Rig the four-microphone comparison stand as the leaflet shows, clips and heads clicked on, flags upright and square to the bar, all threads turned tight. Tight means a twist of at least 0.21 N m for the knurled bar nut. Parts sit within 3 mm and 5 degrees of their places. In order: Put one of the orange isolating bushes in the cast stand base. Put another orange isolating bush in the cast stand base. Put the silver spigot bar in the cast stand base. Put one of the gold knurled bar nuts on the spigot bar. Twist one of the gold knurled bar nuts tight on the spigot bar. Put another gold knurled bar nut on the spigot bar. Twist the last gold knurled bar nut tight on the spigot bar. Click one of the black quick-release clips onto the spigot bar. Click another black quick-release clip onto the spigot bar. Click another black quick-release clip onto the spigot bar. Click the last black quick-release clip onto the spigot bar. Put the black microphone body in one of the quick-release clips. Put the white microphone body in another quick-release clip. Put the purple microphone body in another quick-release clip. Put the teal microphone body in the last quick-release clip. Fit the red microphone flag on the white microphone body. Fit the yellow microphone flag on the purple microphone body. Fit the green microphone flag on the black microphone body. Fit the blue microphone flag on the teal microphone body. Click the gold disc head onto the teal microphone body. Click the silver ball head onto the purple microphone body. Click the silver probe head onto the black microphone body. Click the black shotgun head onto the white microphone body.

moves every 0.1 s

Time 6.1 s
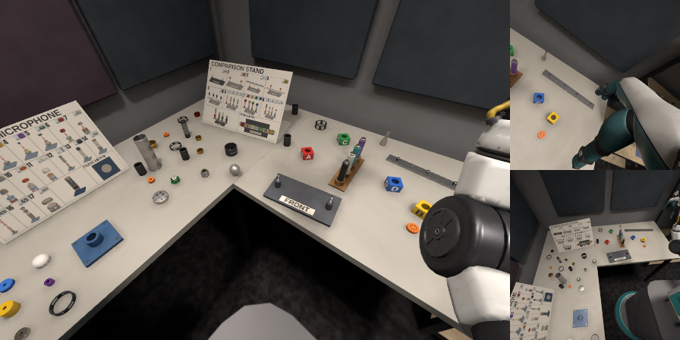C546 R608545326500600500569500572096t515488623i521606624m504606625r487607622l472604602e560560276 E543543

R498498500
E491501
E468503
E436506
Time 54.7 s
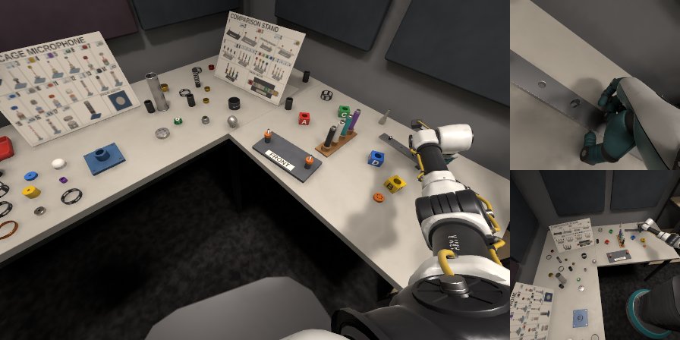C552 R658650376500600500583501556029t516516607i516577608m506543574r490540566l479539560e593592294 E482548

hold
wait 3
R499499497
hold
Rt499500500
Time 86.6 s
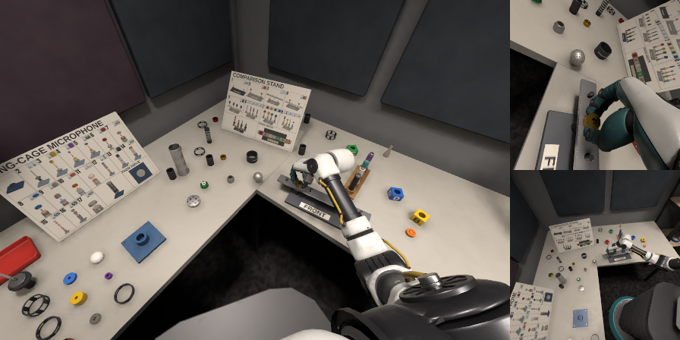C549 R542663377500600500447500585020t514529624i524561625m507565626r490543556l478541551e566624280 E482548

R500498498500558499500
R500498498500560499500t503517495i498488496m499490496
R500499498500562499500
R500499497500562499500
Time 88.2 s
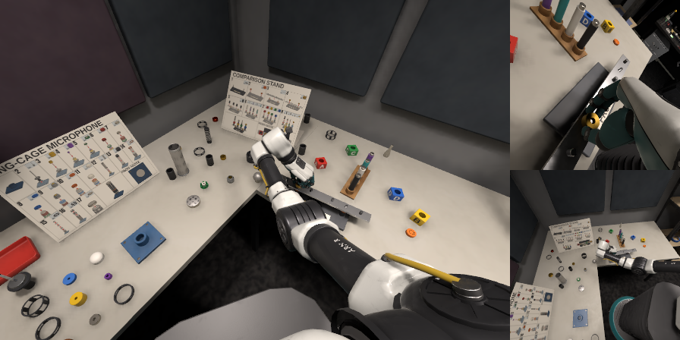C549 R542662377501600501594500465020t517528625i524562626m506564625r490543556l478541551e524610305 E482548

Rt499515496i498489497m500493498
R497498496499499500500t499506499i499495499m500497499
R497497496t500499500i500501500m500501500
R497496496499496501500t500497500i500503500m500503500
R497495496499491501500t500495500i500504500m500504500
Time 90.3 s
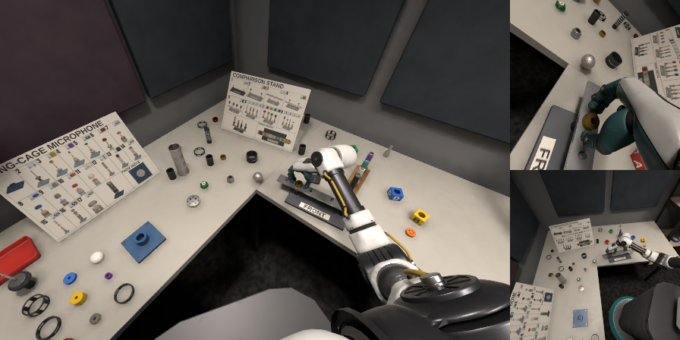C549 R542662377502600500419501559037t515521624i524573625m506573626r490540566l478539559e568620286 E482548

R499498500499444501500
R499497500499445501500
R499497499499448501500
R499498498499456501500
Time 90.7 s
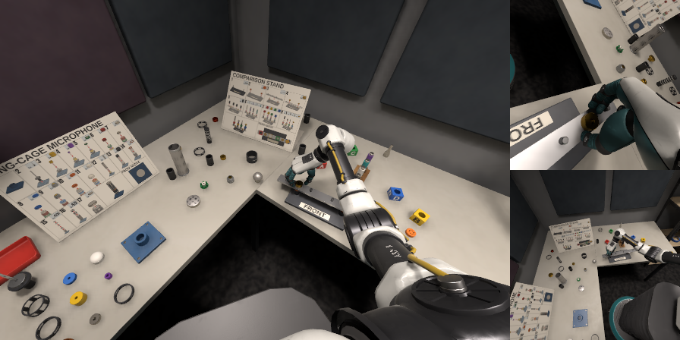C549 R542662378501600501400501492037t515521624i524573625m506573626r490540566l478539559e560610304 E482548

R498500498499468500500
R499500497499481500500
hold
hold
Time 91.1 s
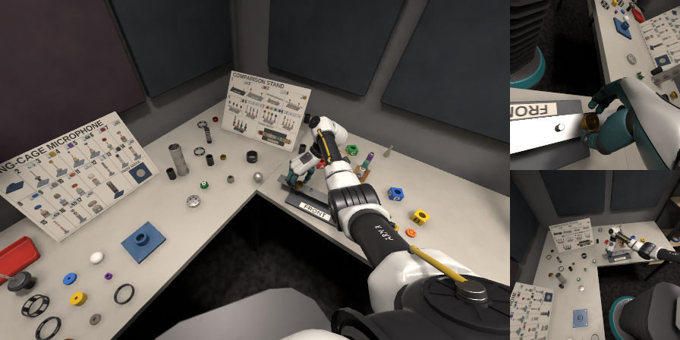C549 R542663377500600500408500462037t515521624i524573625m506573626r490540566l478539559e553602312 E482548

hold
hold
Rt500505500i500495500m500494500
hold
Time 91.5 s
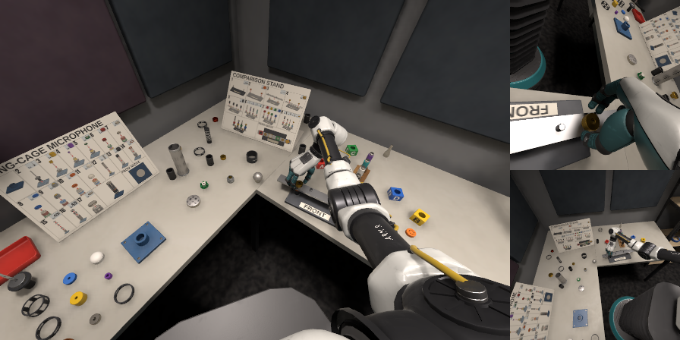C549 R542663377500600500407500462035t515522624i524572625m506572626r490540566l478539559e553602313 E482548

Rt500505500i500495500m500494500
Rt500504500i500495500m500494500
Rt500499500i500495500m500494500
Ri500495500m500494500
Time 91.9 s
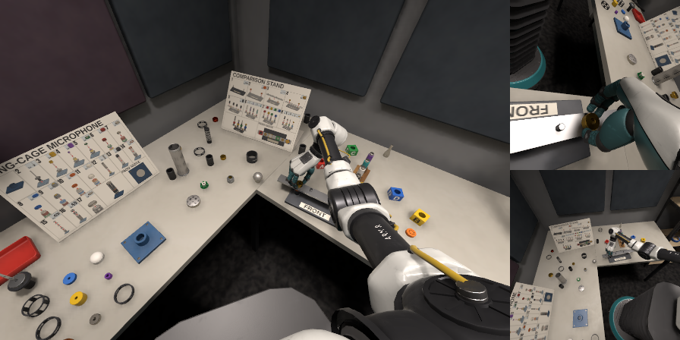C549 R542663377500600500407500462024t515525625i524565626m506564626r490540566l478539559e553602313 E482548

Ri500494500m500499500
Ri500494500m500500499
Ri500494500
Rt500507499i499497499m500495499
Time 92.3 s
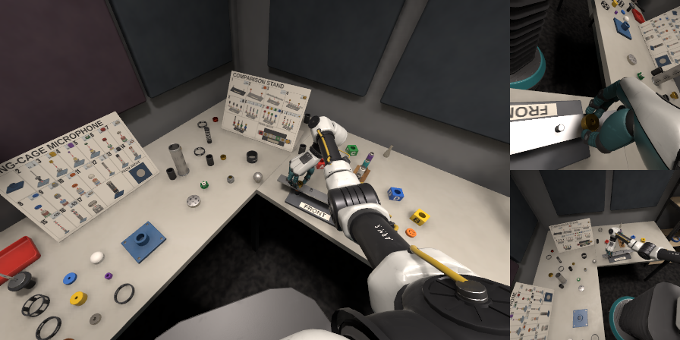C549 R542663377500600500407500462023t515523625i524560626m506563625r490540566l478539559e553602313 E482548

Rt500513498i499495498m500492498r500500497l501500498
Rt501518495i498493496m499490496
R500498499500505500500t501513497i499494497m499492497r500500497l501500497
R500499499500517500500t501512497r500500497
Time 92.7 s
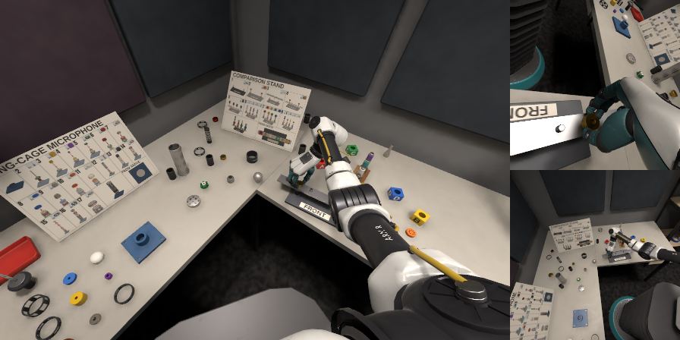C549 R542663377500600500406500466020t515526624i524561625m506562626r490540563l479539557e553603312 E482548

R500498499500532499500m500493497r500500497l500500498
R500498498500545500500t501513497i498492498m500492497r500500497l500500498
R500498498500552500500t501515496m500491496r500500497l500501498
R500498498501556501500t501516495i498491497m500490495l500501498
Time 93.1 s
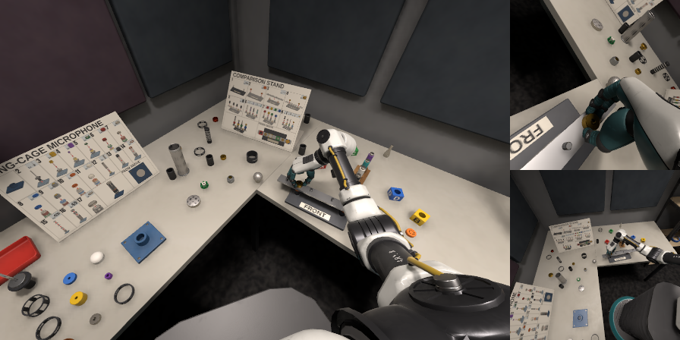C549 R542663377501600499403501523020t515527624i524561626m506562626r490540559l479540554e564613298 E482548

R500498498501557500500r500501497l500501498
R500498498501556500500l500501498
R499498498500556500500t503515496m499488495l500501498
R499498498500557500500r499501499
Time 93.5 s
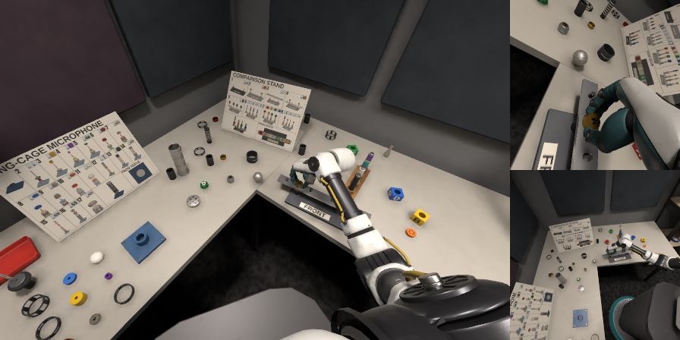C549 R542663377500600499443501582020t514527624i524561625m506563626r490541557l478541552e567622282 E482548

R500498497500559500500
R500498497501560500500
R500498497500561499500r500502499
R499498497500562499500
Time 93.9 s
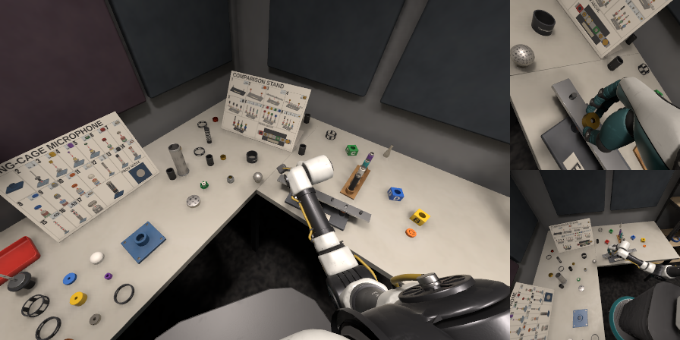C549 R542663378499600500518500598020t515528624i524562626m506563626r490542556l478541551e552630275 E482548

R499498497499562499500
R499498496500562499500
R499498496499562499500
R498498496499562499500
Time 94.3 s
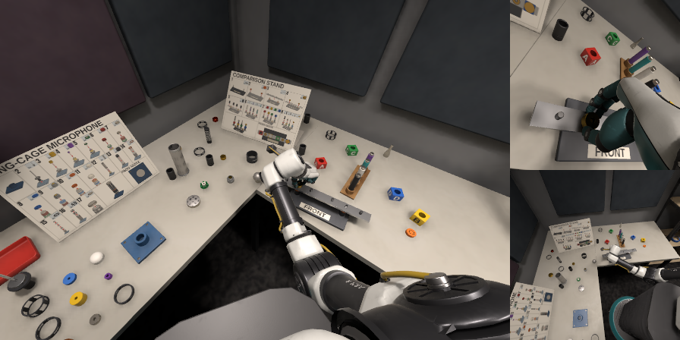C549 R542663377499600500583500555019t517528624i524562626m506562625r490543556l478541551e534627282 E482548

R498498497499562500500t499513496i498488496
R498498497499563500500
R497498497499563500500
R497497496499549499500
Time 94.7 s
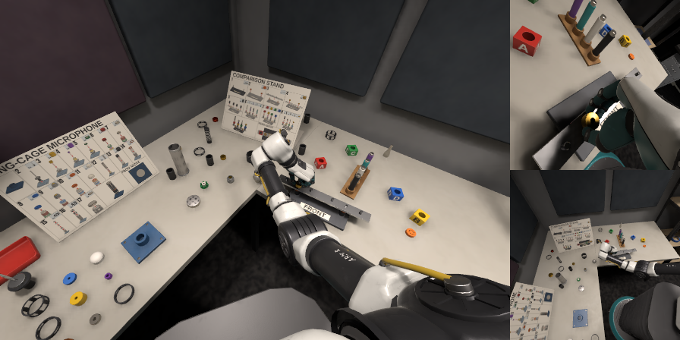C549 R542663378500600501598500478019t516527624i525561625m506562625r490543556l478541551e525615300 E482548

R497497496499526499500
hold
hold
R497497497i498491497m500490496
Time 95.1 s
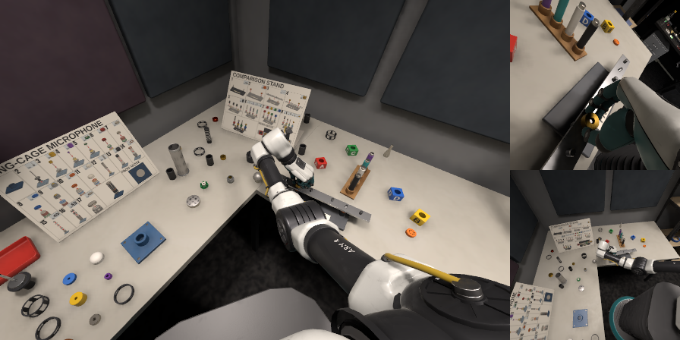C549 R542663377501600501594499465019t516527624i525561625m506561625r490543556l478541551e524610305 E482548

R498496498t499507499i499496499m500495499
R498496499499499501500t499500500i500501500m500501500
R498495499500495501500t500498500i500502500m500502500
R498494499500489500500t500496500i500504500m500504500
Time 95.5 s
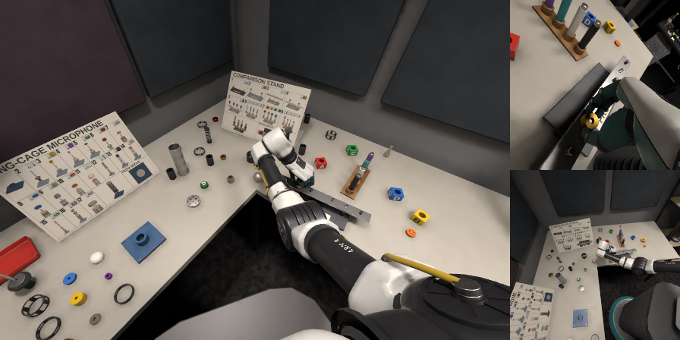C549 R543662377500600500595500469024t516525624i525564626m506564626r490543556l478541551e524610305 E482548

R499495499500471500500t500492500i500510499m500509499r500498502l500499501
R499497499500453500500t499495500i500510499m500510499r500499504l500499503
R500499498500442500500t499499500i499507500m500507499r500497505l501497504
R500499498500439499500i499501500m501502500r500499506l501499505
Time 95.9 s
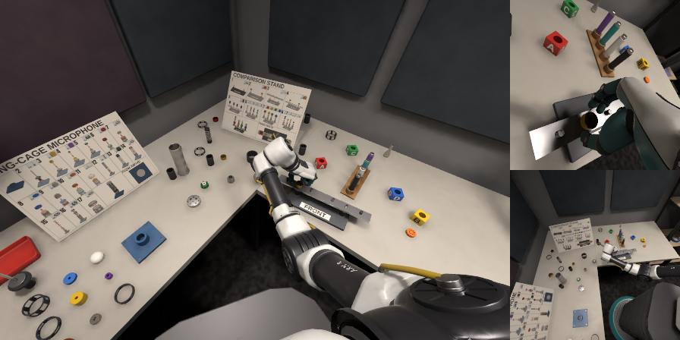C549 R543662378499600500596501528038t515520624i525574625m506574625r490540560l479539554e528621293 E482548

R500498498501438499500r500500504
R499498499501438500500m500499500r500500504l500500503
R500498499501438500500m500499500
R500498499500438500500r500500502l500500502
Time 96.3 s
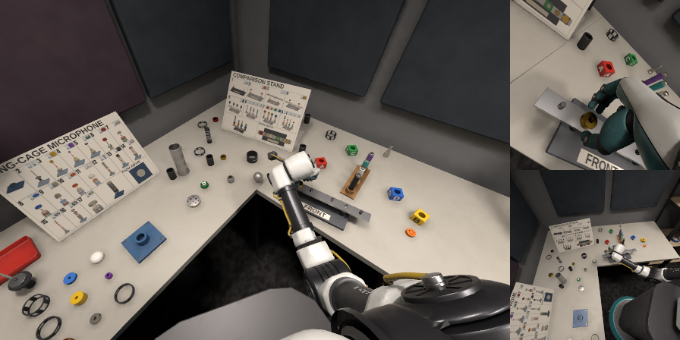C549 R543662378501600500545500589036t515521624i524572625m506573625r490540565l478539558e539629279 E482548

R500499499500440500500
R499498500500441501500r500500501
R499499500500441501500
R499498499500441501500
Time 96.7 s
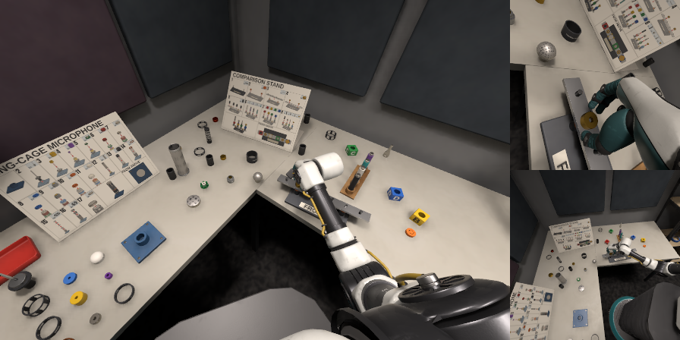C549 R542662378501600500469501595036t515521624i524572625m506572625r490540566l478539559e559628277 E482548

R499498499500442501500
R499497500500443501500
R499498500499444501500
R500498500499443501500
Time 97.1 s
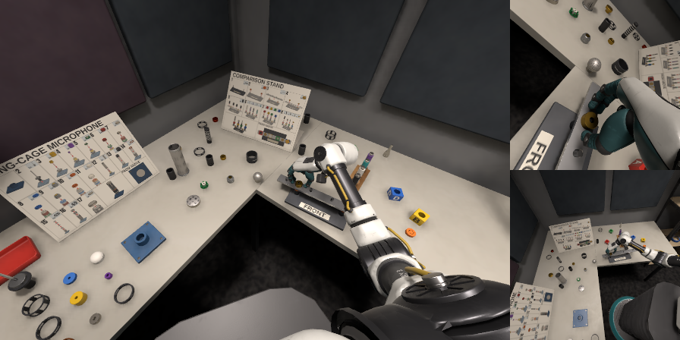C549 R542662378502600501412501548036t515521624i524572625m506572625r490540566l478539559e568619287 E482548

R500498500499445501500
R500497500499447501500
R499497499499449501500
R498499498499458500500
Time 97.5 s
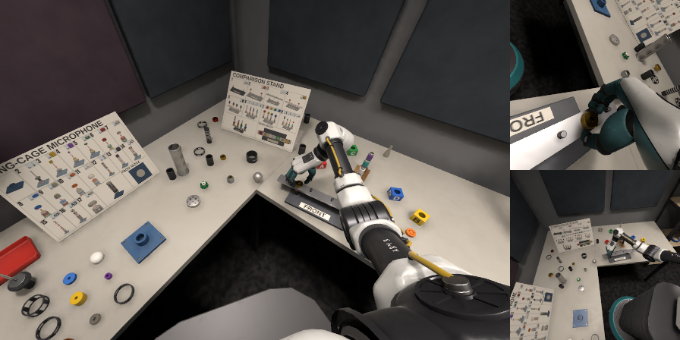C549 R542662378500600501402500482036t515521624i524572625m506572625r490540566l478539559e560609305 E482548

R498501498499470500500
R499501497499483500500
hold
hold
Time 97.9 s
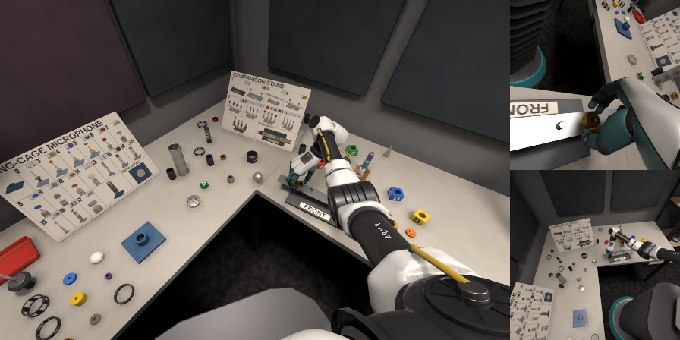C549 R542663377500600500408500461036t515521624i524572625m506572625r490540566l478539559e553601313 E482548

hold
hold
Rt500504500i500496500m500495500
hold
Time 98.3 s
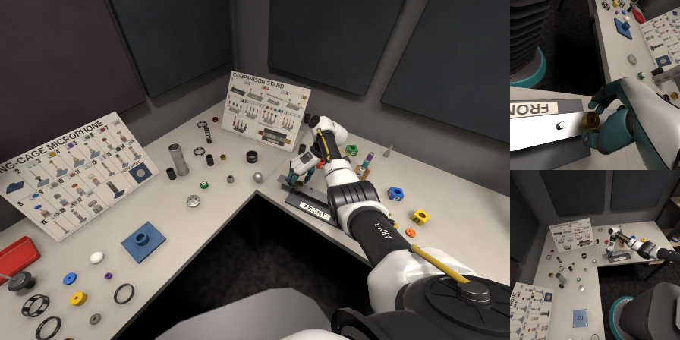C549 R542663378500600500408500462032t515523624i524570625m506570625r490540566l478539559e552601314 E482548

Rt500504500i500496500
Rt500504500i500496500m500495500
Ri500496500
Rt500504500i500496500m500495500
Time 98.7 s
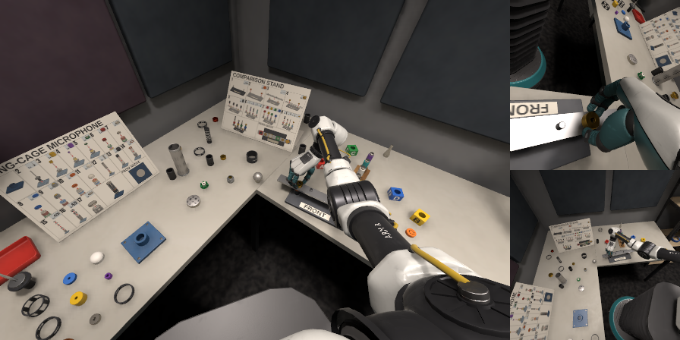C549 R542663378500600500408500462024t515527624i524565625m506565626r490540566l478539559e552601314 E482548

Rt500499500i500496500m500501500
Ri500498500m500501500
Rt500507498i499498499m500496498r500500499
Rt501514497i499495499m500493498r500500497l501500497
Rt500511498i499496499m500494498
Rt500511498i499495499r500500497
R499498499500507500500t500511497m499493498r500500497l501500498
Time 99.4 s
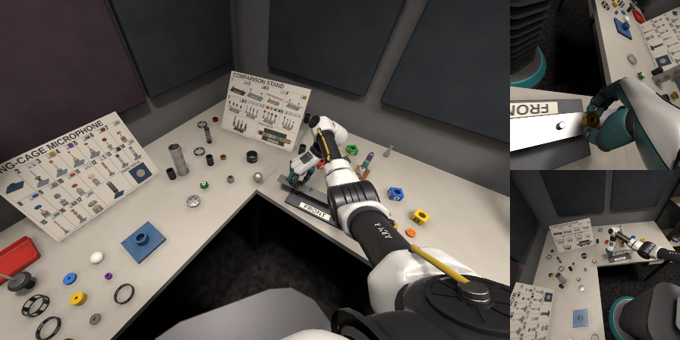C549 R542663378500600500408500462022t515528624i524564625m507565625r490540563l479539557e552601314 E482548

R499498499500520499500l500500498
R500498499501535499500i499495498r500500497l500500498
R500498498501546500500t501512497i499494498r500500497l500500498
R500498498501551501500t501514496i499492498m500492497l500501498
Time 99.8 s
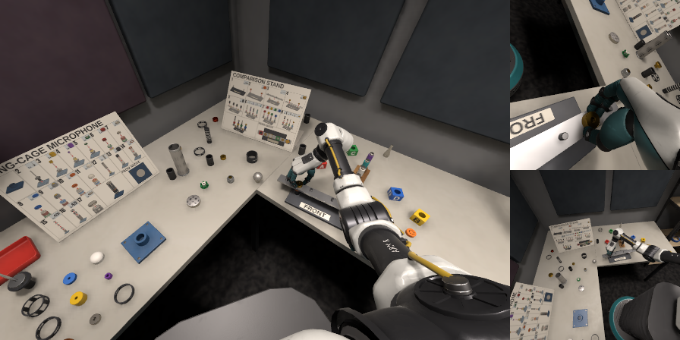C549 R542663378501600500400501500021t515529624i524564625m506564625r490540560l479539554e561611302 E482548

R499498498500554501500t502515496i499492498r500501497l500501498
R499498499500556500500l500501498
R499498499501556500500
R499498499501557500500r499501499l500501499
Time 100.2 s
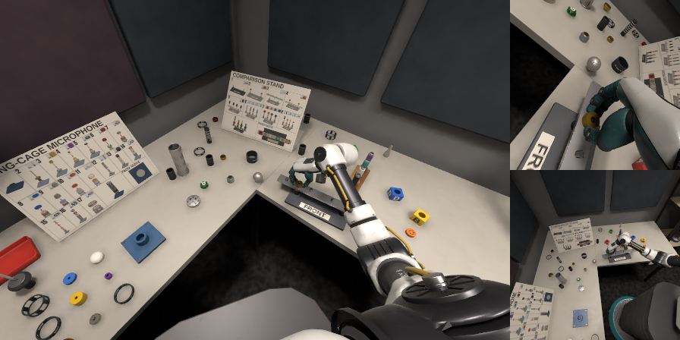C549 R542663378500600499424501565020t514529624i524564625m506564625r490541557l479541552e568620285 E482548

R499498499501557500500
R499498499501558500500
R499498499500559499500m500491496r500502499
R500498499500561499500
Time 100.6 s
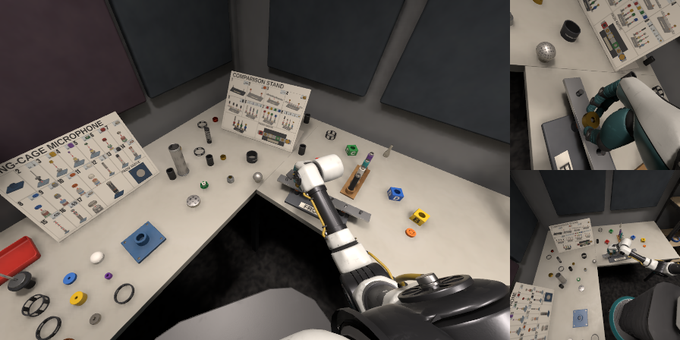C549 R542663378499600500490500599020t514529624i524564625m506565625r490542556l478541551e556628276 E482548

R500498499500562499500
R500498499500563499500
R499498499499562498500
R499498499499562498500
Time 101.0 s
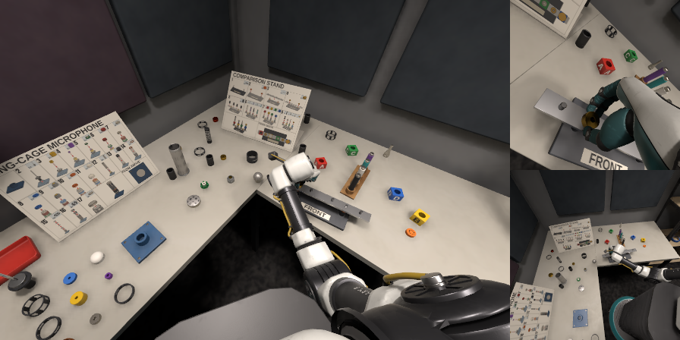C549 R542663378498600500565501576020t515529624i524564625m506564625r490543556l478541551e537629280 E482548

R499498499499561499500
R500498499499562499500
R500498499499562499500
R500497499500562499500
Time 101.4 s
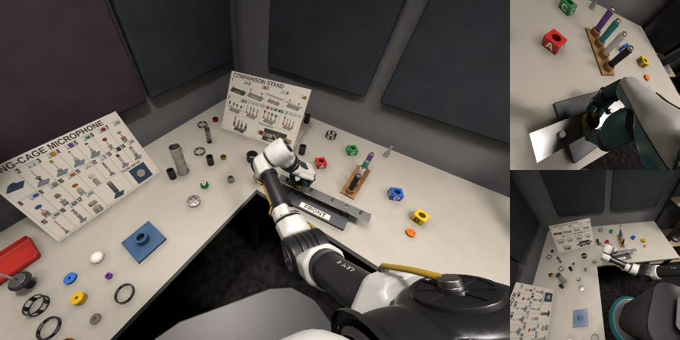C549 R543663378499600500600501506020t515529624i524564625m506564625r490543556l478541551e527618296 E482548

R500497498500546499500
R500497498500524500500
R500497498500507500500t503516495m500492497
hold
